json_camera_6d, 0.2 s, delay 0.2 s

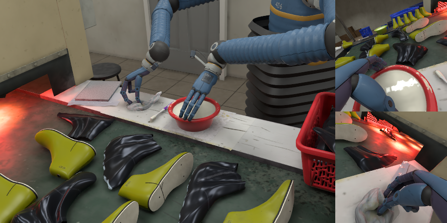R -137 -42 1483, -1 98 20, -99 -4 12, 27, tips 16 21 145, 23 62 142, 6 63 142, -9 32 70. L 81 -14 1296, -33 77 54, 34 -44 83, 116, tips 15 50 122, 23 -135 125, 6 -135 125, -10 -136 120. Camera 1452, -7 -87 -49
{"right": {"position": [-0.137, -0.042, 1.483], "rotation": [-0.125, 0.198, -0.972, -0.992, -0.040, 0.119], "gripper": 0.027, "thumb": [0.016, 0.021, 0.145], "index": [0.023, 0.062, 0.142], "middle": [0.006, 0.063, 0.142], "ring": [-0.009, 0.032, 0.070]}, "left": {"position": [0.081, -0.014, 1.296], "rotation": [-0.883, -0.455, 0.117, 0.337, -0.439, 0.833], "gripper": 0.116, "thumb": [0.015, 0.050, 0.122], "index": [0.023, -0.135, 0.125], "middle": [0.006, -0.135, 0.125], "ring": [-0.010, -0.136, 0.120]}}

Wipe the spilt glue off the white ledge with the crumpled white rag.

{"right": {"position": [-0.152, -0.032, 1.473], "rotation": [-0.124, 0.199, -0.972, -0.992, -0.038, 0.119], "gripper": 0.026, "thumb": [0.015, 0.022, 0.145], "index": [0.023, 0.061, 0.142], "middle": [0.006, 0.063, 0.142], "ring": [-0.009, 0.032, 0.069]}, "left": {"position": [0.082, -0.009, 1.299], "rotation": [-0.881, -0.458, 0.118, 0.337, -0.434, 0.835], "gripper": 0.116, "thumb": [0.013, 0.045, 0.126], "index": [0.023, -0.135, 0.125], "middle": [0.006, -0.135, 0.125], "ring": [-0.012, -0.133, 0.122]}}
